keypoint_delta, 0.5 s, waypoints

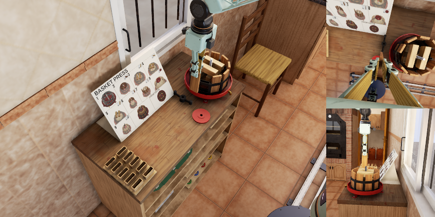R 150 920 961, -1 100 -1, 62 2 78, 11. Camera 2051, -1 78 63, 100 1 0

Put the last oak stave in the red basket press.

R560506573515501508492500498
